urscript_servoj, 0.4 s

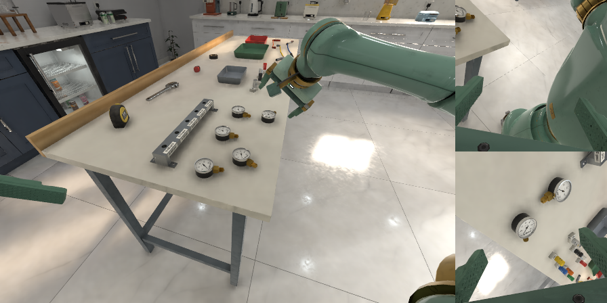R joints 121 73 -91 115 94 -92 139, 593 -392 124, 63 -14 -76, 73 42 53, 110. L joints 72 49 -31 122 -79 96 -51, 388 111 174, -30 -84 -46, -95 21 24, 110. Torso joints 180. Camera 216 -38 359, 67 -34 -66, -45 -89 0
servoj([2.1196, 1.2819, -1.5853, 2.0114, 1.6367, -1.6049, 2.4186]) # right
rq_move(0) # right
servoj([1.2530, 0.8612, -0.5337, 2.1349, -1.3799, 1.6750, -0.8981]) # left
rq_move(0) # left
set_torso([0.180])

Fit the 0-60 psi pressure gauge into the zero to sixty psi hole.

servoj([2.2513, 1.2876, -1.5094, 2.0245, 1.7958, -1.7702, 2.4476]) # right
servoj([1.2906, 0.8819, -0.4966, 2.2062, -1.3520, 1.6468, -0.8346]) # left
set_torso([0.136])
